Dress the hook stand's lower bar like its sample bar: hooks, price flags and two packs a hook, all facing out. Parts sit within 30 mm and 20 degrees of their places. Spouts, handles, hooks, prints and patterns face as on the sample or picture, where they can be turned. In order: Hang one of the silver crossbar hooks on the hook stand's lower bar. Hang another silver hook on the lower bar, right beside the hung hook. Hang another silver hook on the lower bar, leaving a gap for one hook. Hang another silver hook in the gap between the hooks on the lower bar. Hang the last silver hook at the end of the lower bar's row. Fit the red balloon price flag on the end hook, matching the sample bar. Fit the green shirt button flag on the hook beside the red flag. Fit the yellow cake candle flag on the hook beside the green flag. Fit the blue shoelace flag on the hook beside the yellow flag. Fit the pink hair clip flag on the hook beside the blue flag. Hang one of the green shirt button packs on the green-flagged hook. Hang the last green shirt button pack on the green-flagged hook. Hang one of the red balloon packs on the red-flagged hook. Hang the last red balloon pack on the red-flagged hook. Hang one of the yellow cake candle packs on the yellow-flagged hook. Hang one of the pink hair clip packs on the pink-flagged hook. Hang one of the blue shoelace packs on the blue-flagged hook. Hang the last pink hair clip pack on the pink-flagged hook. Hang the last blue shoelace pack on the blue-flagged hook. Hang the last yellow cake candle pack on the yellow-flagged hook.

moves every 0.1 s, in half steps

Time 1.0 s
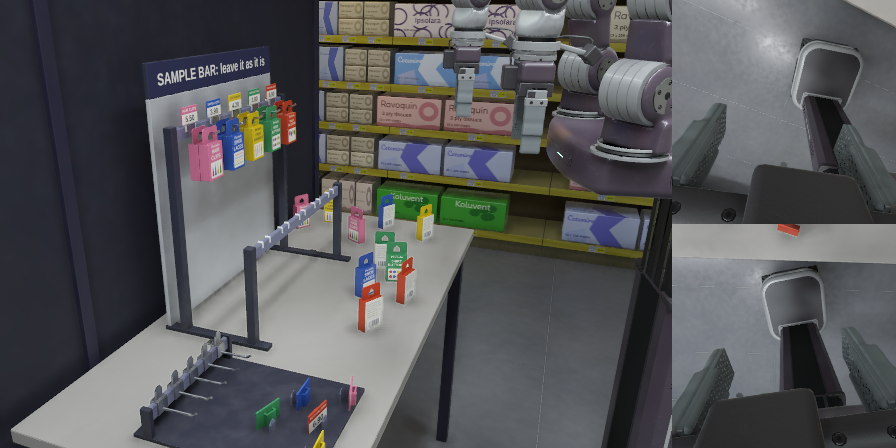C520 R568552565500600500514500599094e620461593 L577552489499600500515500599094e629455512

R502498502 L502498502
R505502509 L498506500
R507508519 L491520494
R513516541500498500500 L476542488498498500500
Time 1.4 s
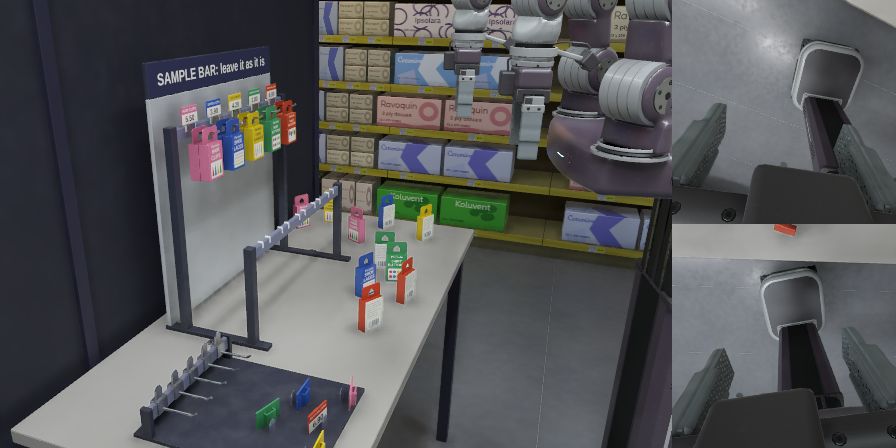C520 R569554568500600500514500599094e620461594 L575556488500600500515500599094e626455510

R519526566 L463568482498496500500
R524536587 L451588476500496500500
R526540600 L444598470500496500500
R527542608 L442604468500496502500
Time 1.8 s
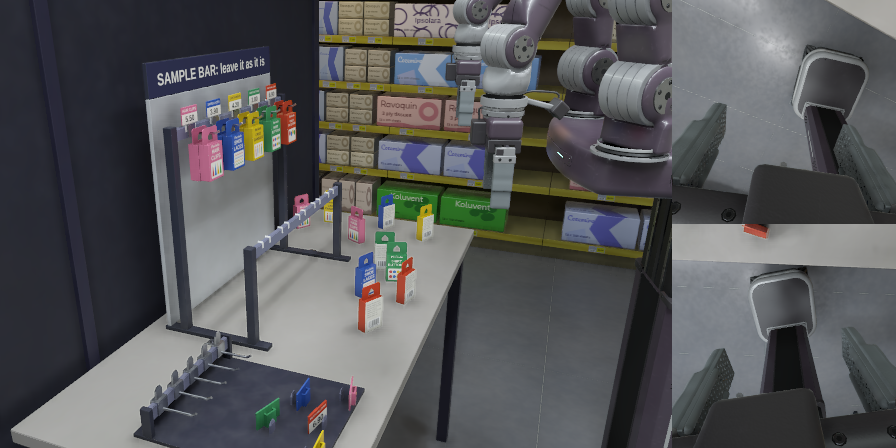C520 R573562587500600499513501599094e623459600 L564575482501600501511499599094e605462501

R528544610 L442606468500496502500
R531544609 L442606468498496502500
R533544607 L444604468497496504500
R539546606504502501500 L446600469499496504500
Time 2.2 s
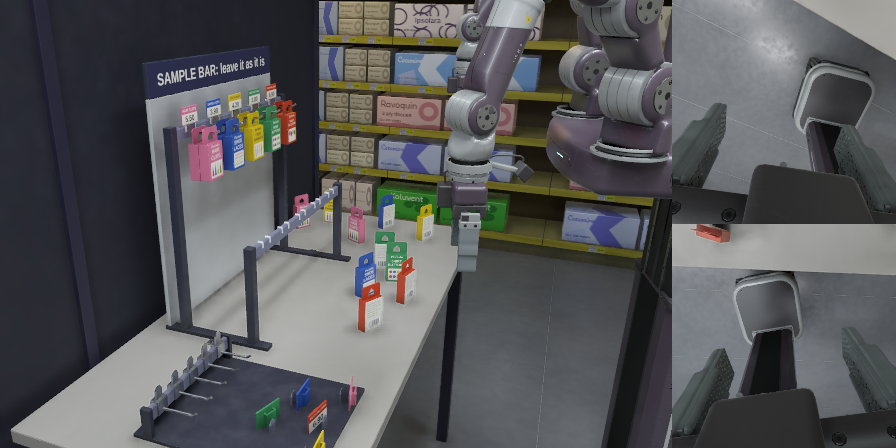C520 R579572610500600499514501599094e623460607 L551599475501600501508499600094e584479490

R546546603 L450592471500496502500
R551548598 L461572477498496502500
R557550595 L474546486
R564552592 L487522492
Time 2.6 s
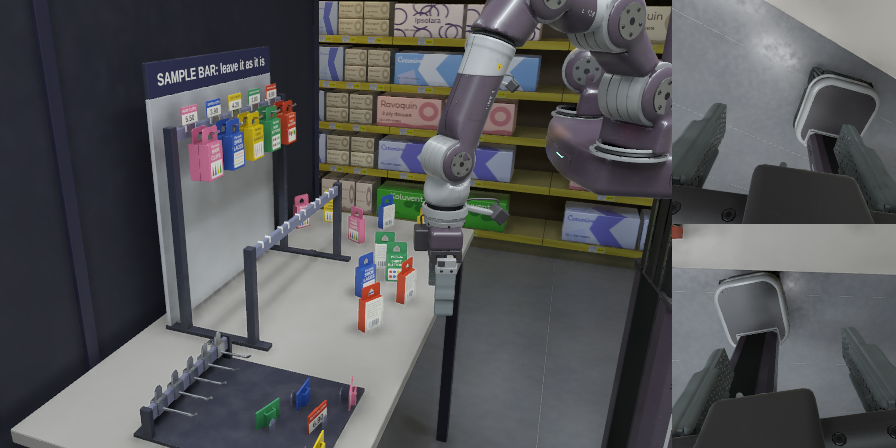C520 R589583630500600499514501599094e620463617 L543613470501600500506500600094e573494484

R570552589 L498506498
R573554583502502498500
R576554580 L502498502
R571550575
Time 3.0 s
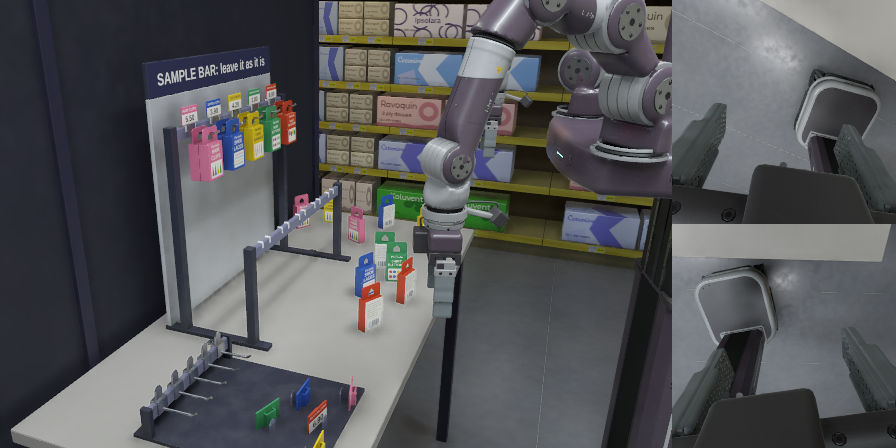C520 R604595648500600499515501599094e619470632 L543613470500600500506500600094e573495484

R566546568
R552534551
R535520534502500500500
R519510519
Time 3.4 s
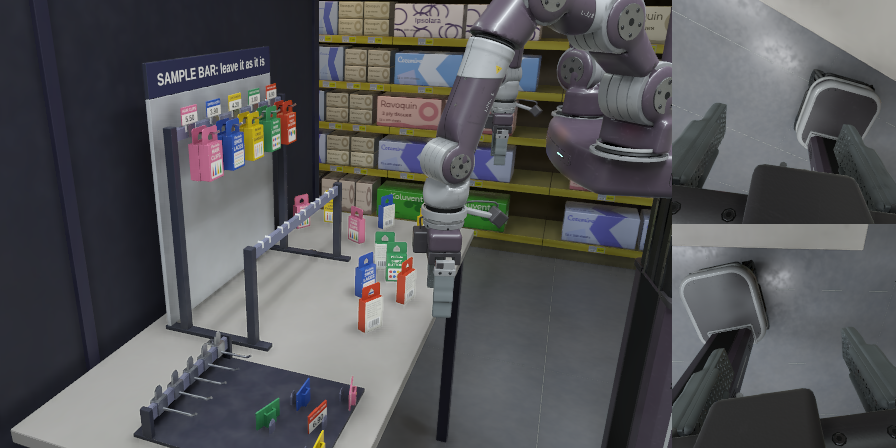C520 R613601657500600499515501599094e622476645 L543613470500600500506500600094e573495484

hold
R504500501
hold
hold
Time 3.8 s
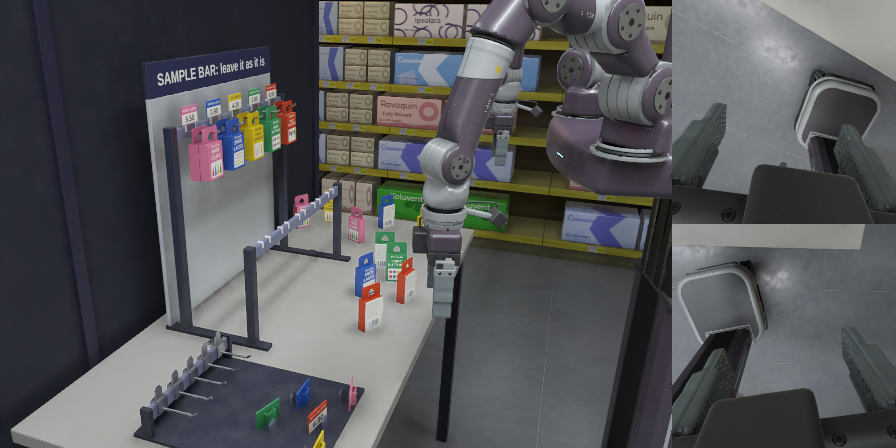C520 R614602658500600500515500599094e622476646 L543613470500600500506500600094e573495484

hold
hold
R504498501 L504496499
hold
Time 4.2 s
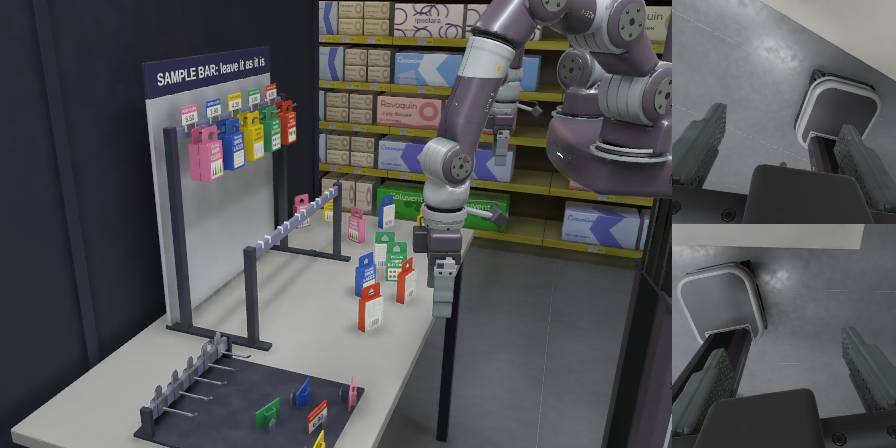C520 R614602658500600500515500599094e622476646 L543613470500600500506500600094e573495484

R504498501
L504498501
hold
B501500500
B506502497
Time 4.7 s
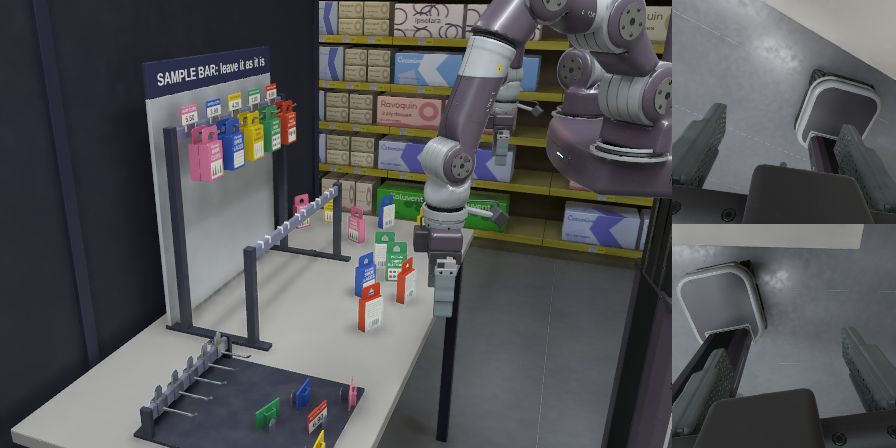C520 R614602658500600500515500599094e622476646 L543613470500600500506500600094e573494484

B516505493
B528509489
B538511485
B547514481
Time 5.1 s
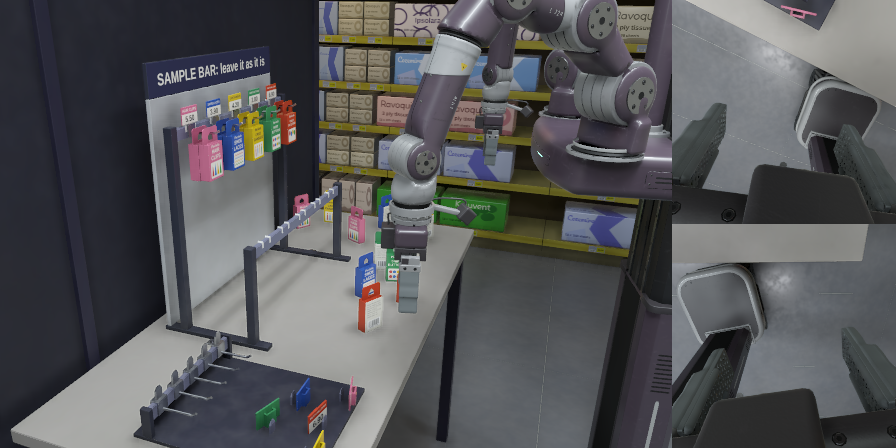C520 R605601658500600500519500598094e614476645 L527612473500600500510500599094e559494485

B554516478
B559517476
B561517475
B561518475
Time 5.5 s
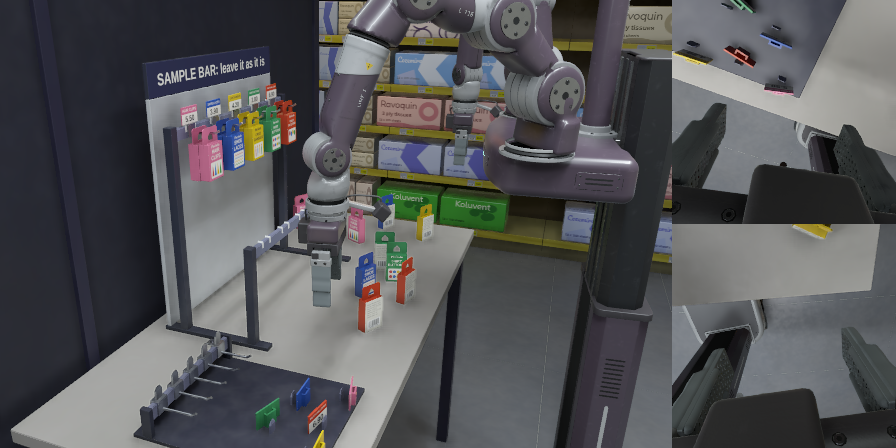C520 R585602658500600500526500597094e594476645 L493613479500600500517500598094e529494489

B561518475
B557516477
B552515479
B545513482
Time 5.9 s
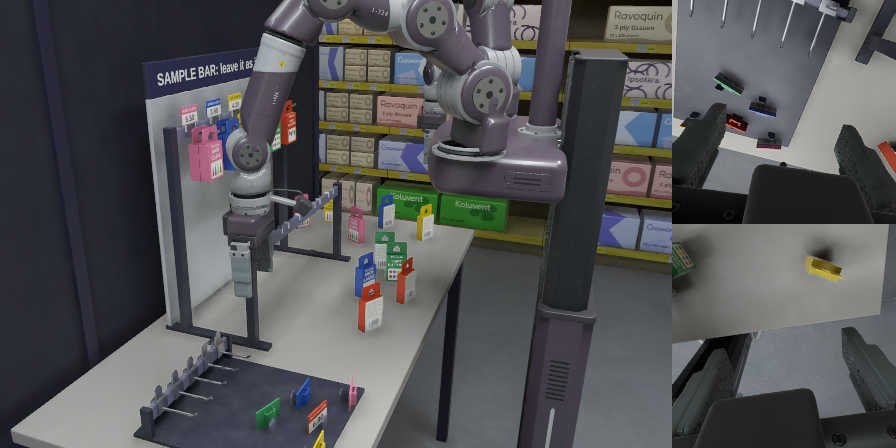C520 R566602659500600500533500595094e575476646 L463613487501600500524500597094e498494495

B536511485
B525508490
B515505494
hold
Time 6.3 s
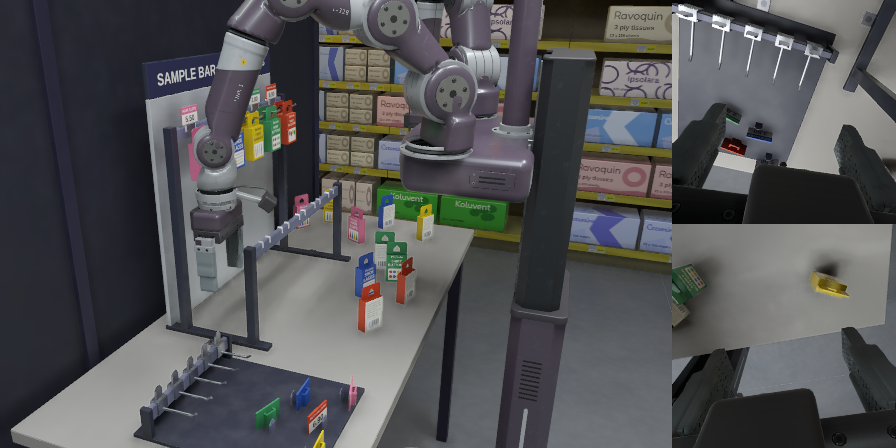C520 R559602660500600500535500594094e566476646 L451613491501600500527500596094e484494498

hold
hold
hold
hold
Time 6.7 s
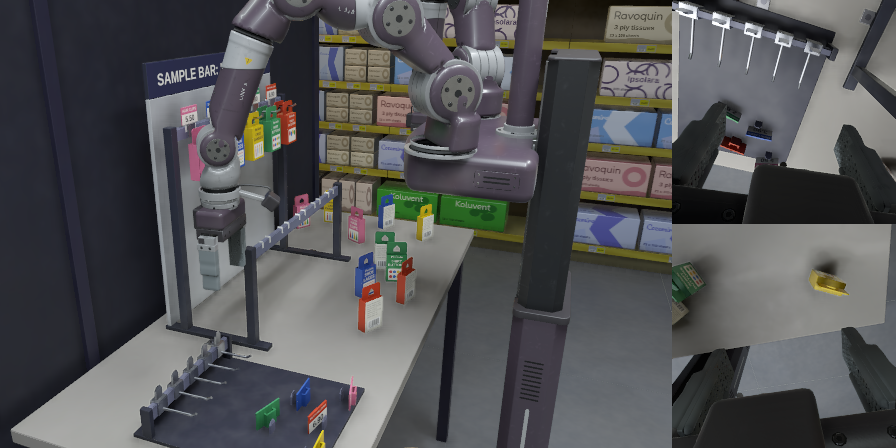C520 R560602660500600500535500594094e565476646 L452613491500600500527500596094e484494498

hold
hold
hold
hold
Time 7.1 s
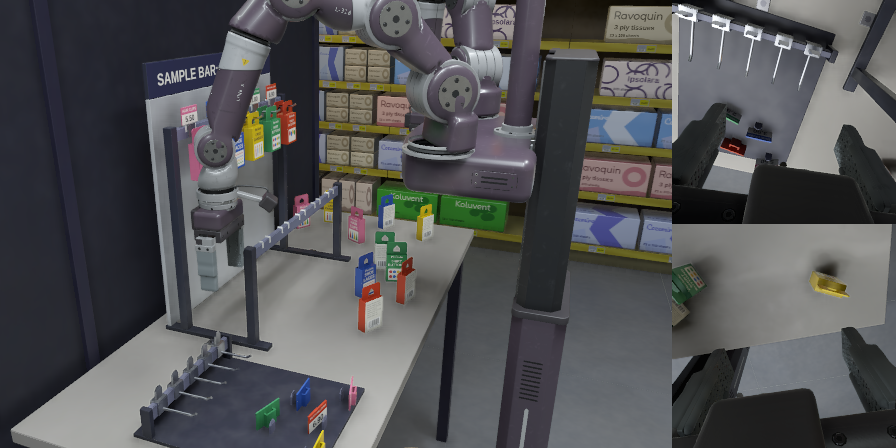C520 R559602660500600500535500594094e565476646 L451613491500600500527500596094e484494498

L503508505500502500460
L500520512500502500460
L498540526500504500460
L498556534500508502466
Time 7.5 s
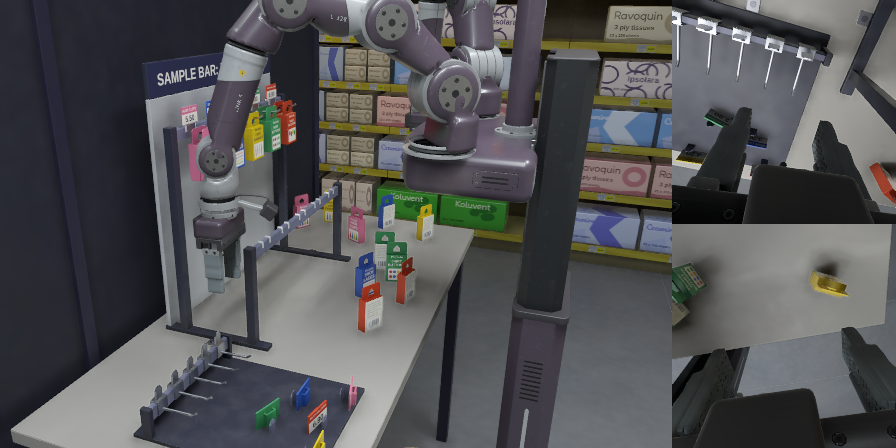C520 R560602660500600500535500594094e565476646 L451620495501600500529500596040e481498500

L500564538502508502500
L500560538502508500500
L501546529500506500500
L501528516500504502500
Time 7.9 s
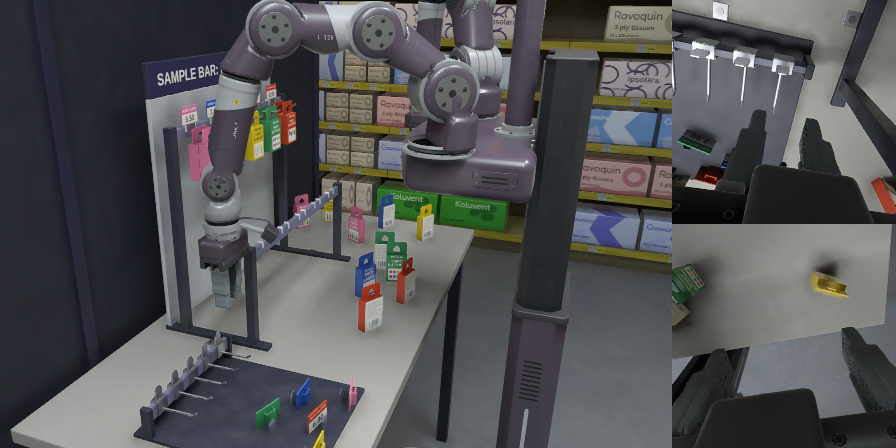C520 R559602660500600500535500594094e565476646 L451631502501600500534500594031e476509504

L501510508
hold
hold
L502498498
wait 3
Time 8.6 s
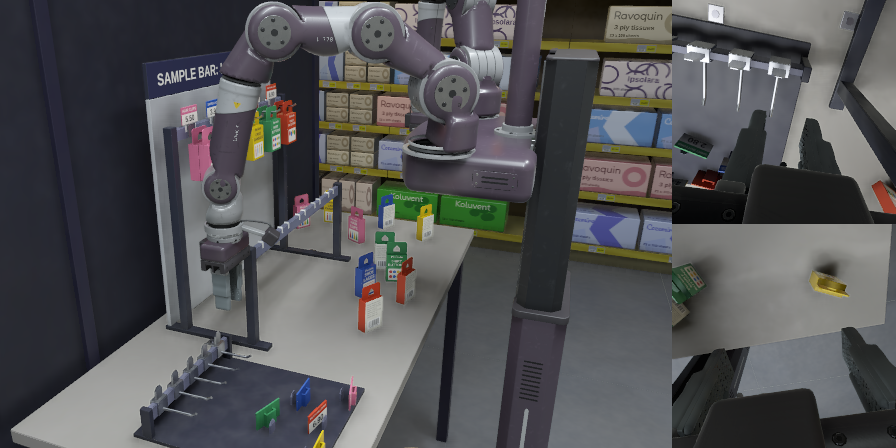C520 R560602660500600500535500594094e565476646 L451632502500600500535500594031e476510505

L500500498
hold
hold
hold
L496510499
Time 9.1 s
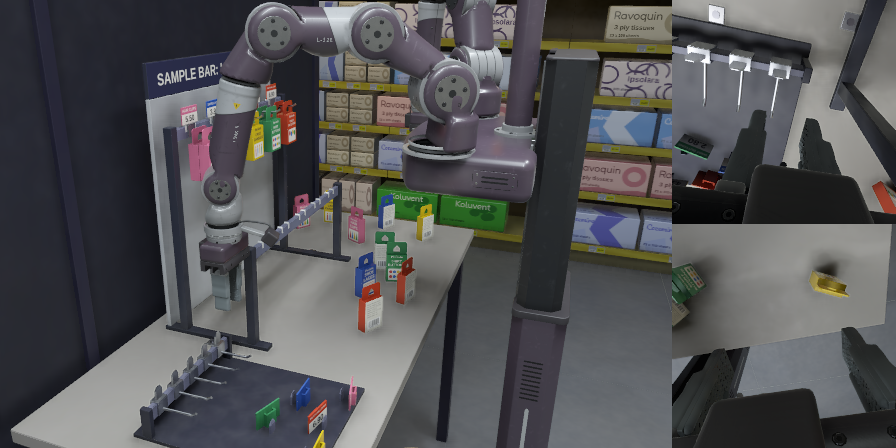C520 R560602660500600500535500594094e565476646 L451632502500600500535500594031e476510505

L488526500
L482540501
L478550500
L480554499
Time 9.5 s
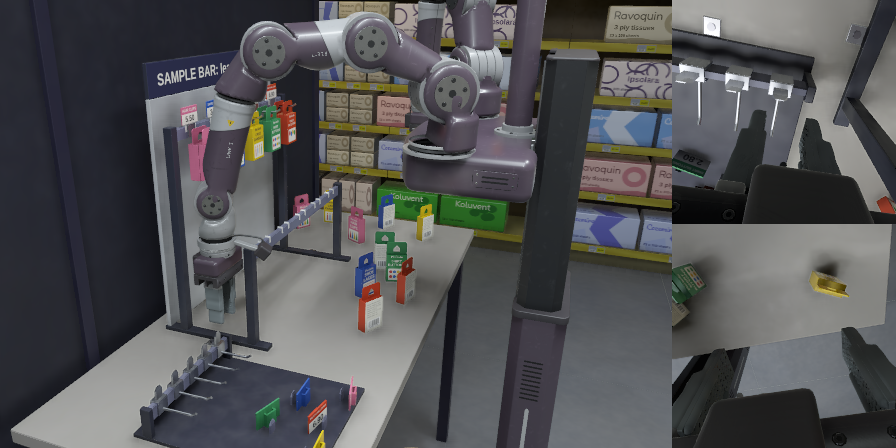C520 R560602660500600500535500594094e565476646 L447641502500600500535500594031e473519505

L484552499
L492542501
L498532500
L502516500
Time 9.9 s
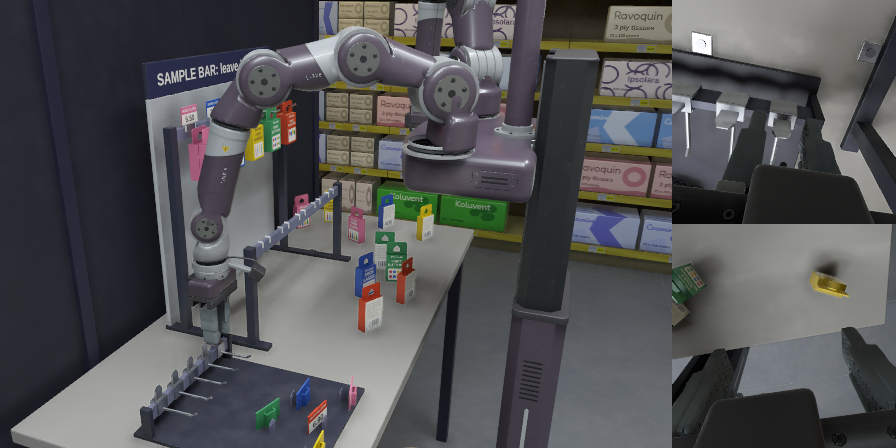C520 R560602660500600500535500594094e565476646 L444651502500600500535500594031e471529505

hold
hold
L500498498500502500469
hold
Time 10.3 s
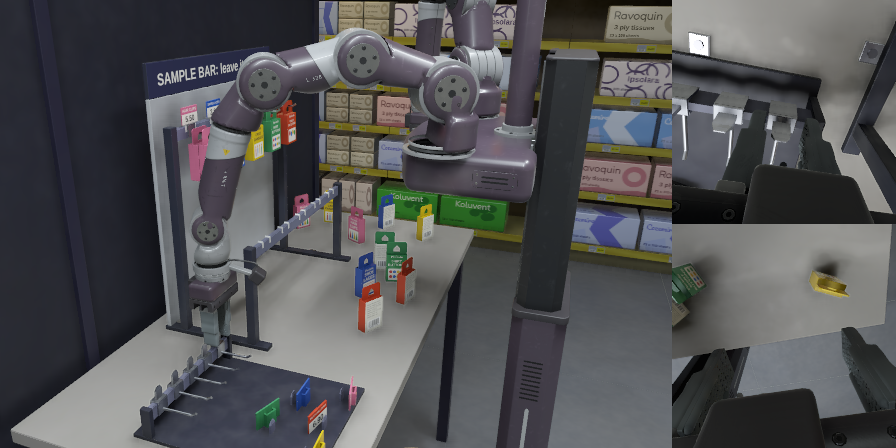C520 R560602660500600500535500594094e565476646 L444651502500600500535500594031e471530505

hold
hold
hold
hold
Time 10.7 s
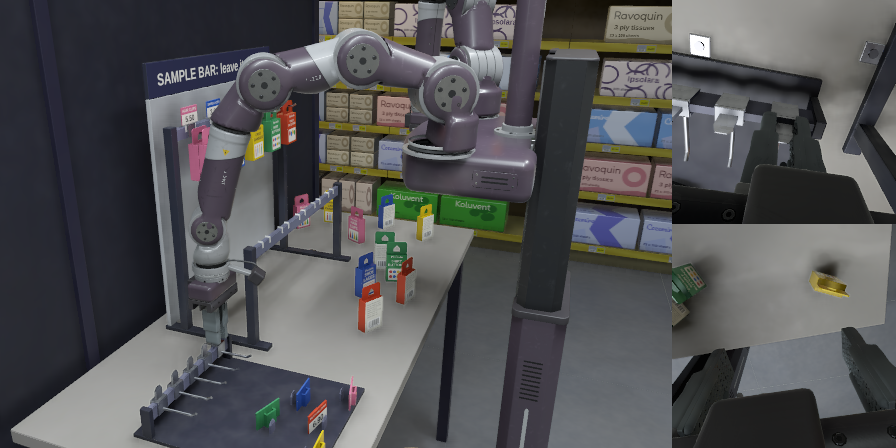C520 R560602660500600500535500594094e565476646 L444651502500600500535500593014e471530505

hold
hold
L502484500
L504466501
L504444499
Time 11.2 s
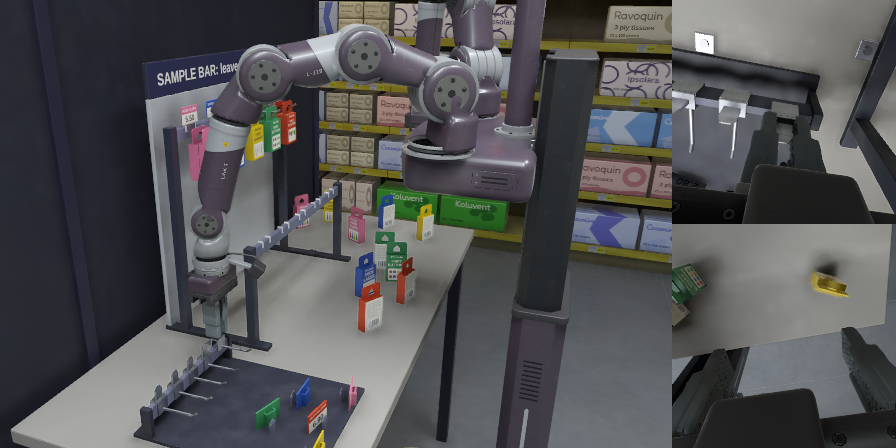C520 R559602660500600500535500594094e565476646 L444647502500600500536500593014e472527505

L510430500
L533424499
L556424503500500498500
L572420516
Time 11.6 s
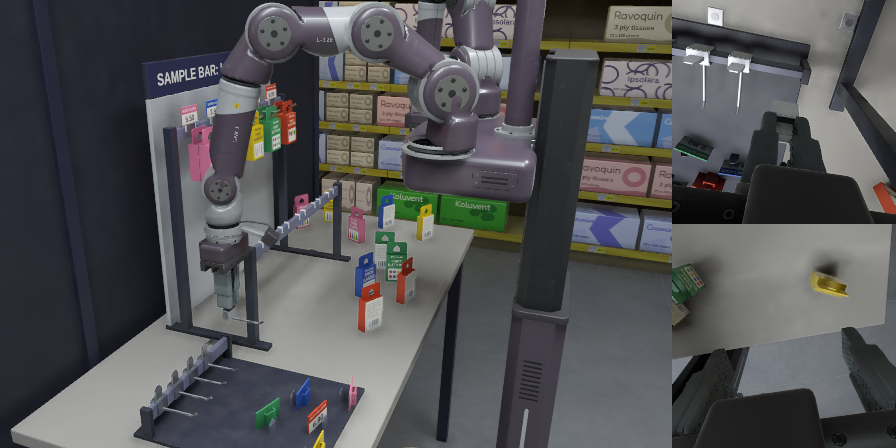C520 R560602660500600500535500594094e565476646 L452630503500600500535500594014e476510505

L580414534501498496500
L576416557
L568426576501500496500
L555440596
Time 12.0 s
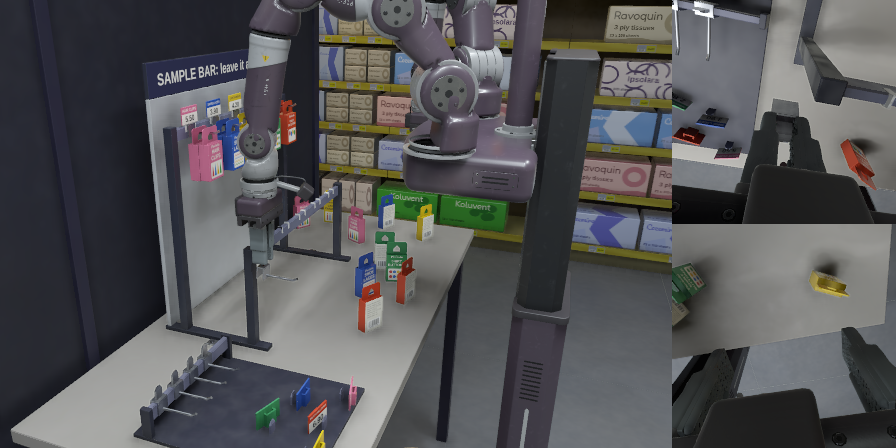C520 R560602660500600500535500594094e565476646 L468614517501600499535500594014e486491514

L543450609
L535458615500500498500
L533464619500500498500
L531468621500500498500
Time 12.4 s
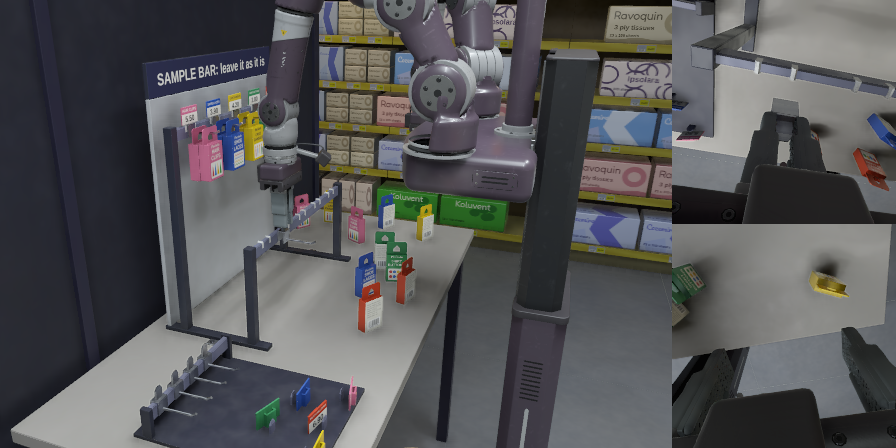C520 R560602660500600500535500594094e565476646 L475605542502600498535501594014e495483532

L529470620
L528472622
L530476623500500500500
L530480623
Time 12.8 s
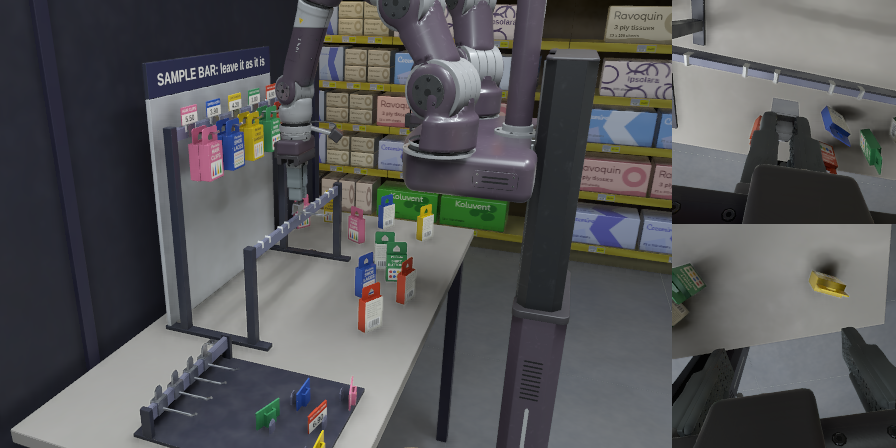C520 R560602660500600500535500594094e565476646 L481600569501600497535502594014e504481547

L530484625
L530488625
L530492625502500500500
L532496625
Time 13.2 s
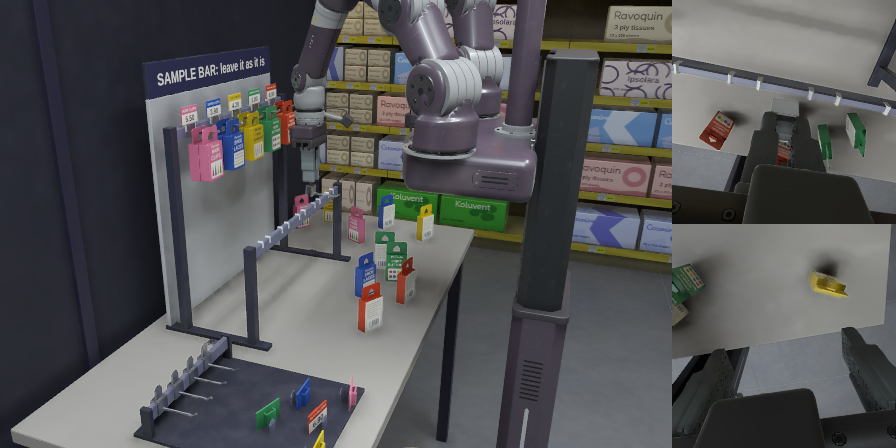C520 R560602660500600500535500594094e565476646 L488597596501600496535503594014e511484561

L532500623
L529504616502500498500
L527506604
L522504575505500497500
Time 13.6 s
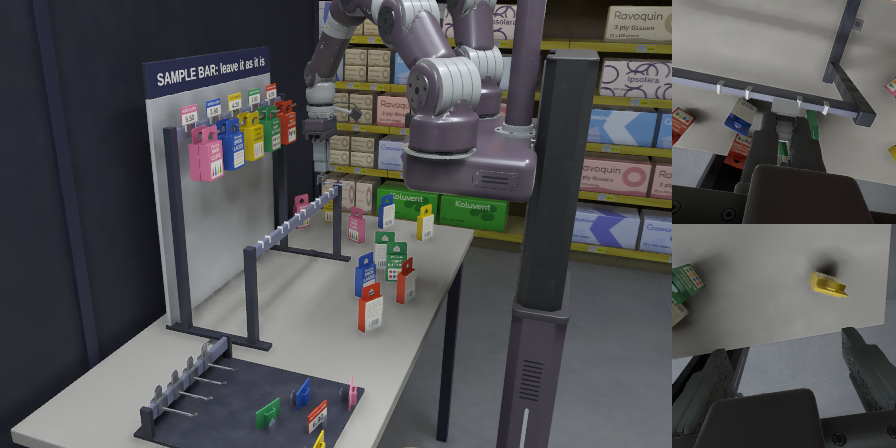C520 R560602660500600500535500594094e565476646 L494598619503600496535502594014e515494574

L514502547
L507500521503500496500
hold
hold
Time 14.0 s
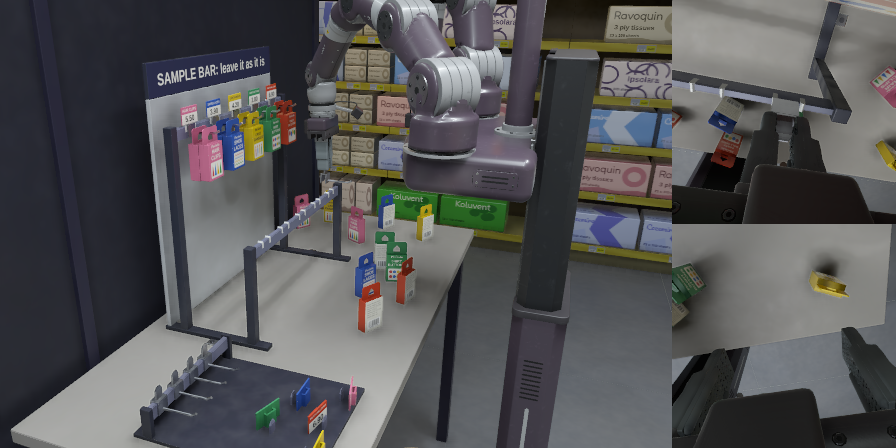C520 R560602660500600500535500594094e565476646 L495599624505600498535500594014e516498577

hold
L508508499500500498500
L512518500499500494500
R500498498 L512526500499500494500
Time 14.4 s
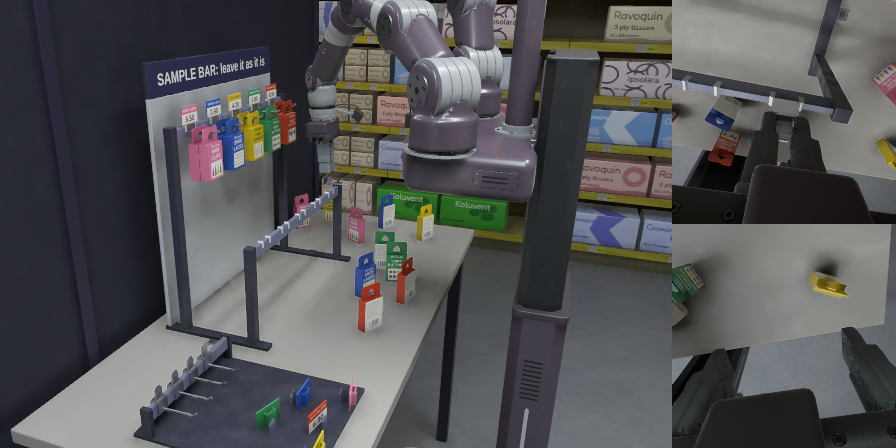C520 R560602660500600500535500594094e565476646 L497602624507600497535500594014e516499577

L510528500499500496500
L506528499
L503528496
L503526496
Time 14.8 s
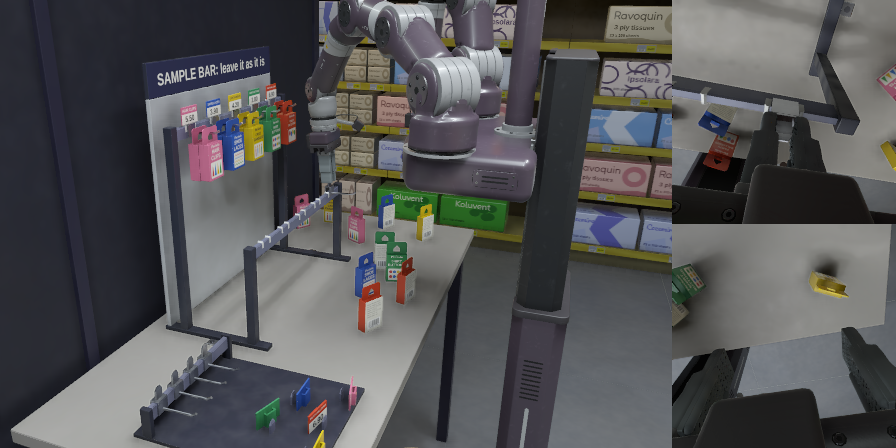C520 R560602660500600500535500594094e565476646 L497608624509600497535500594014e515504579

L500522498
L500512498
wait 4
L501498496
hold
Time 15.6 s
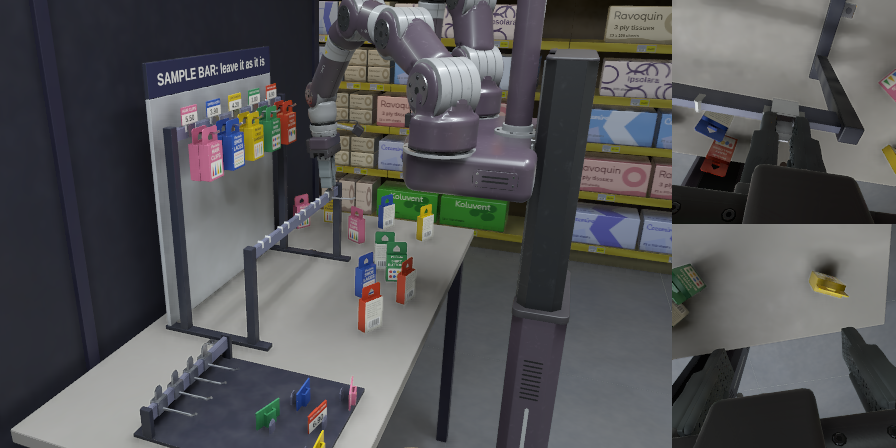C520 R560602660500600500535500594094e565476646 L497611624509600497535500594014e514507580

hold
hold
L503498496500500500514
hold
hold
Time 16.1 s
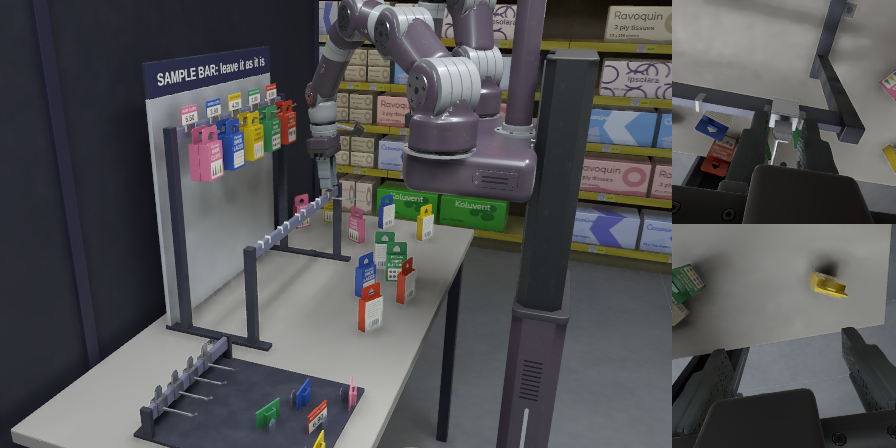C520 R560602660500600500535500594094e565476646 L498611624509600497535500594028e514506580

hold
L500490498
L498476498499500504500
L498468488497500508500
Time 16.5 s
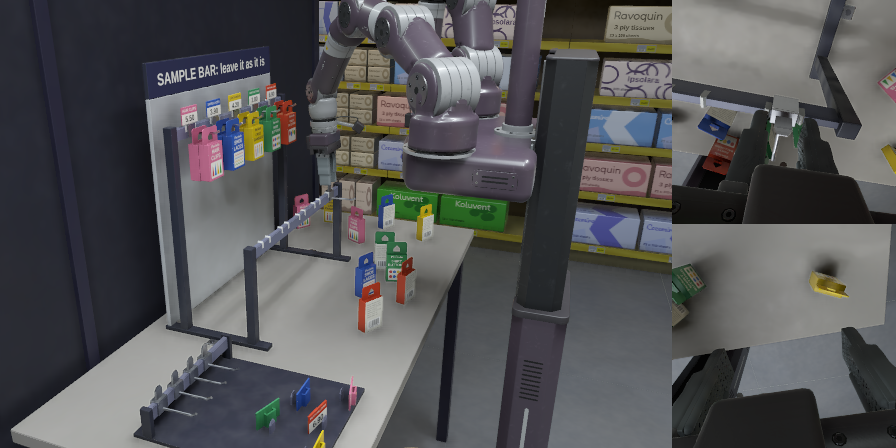C520 R559602660500600500535500594094e565476646 L497608624507600496535501594028e515505580

L499468471497500508500
L497474447497500506500
L493482418
L493486393
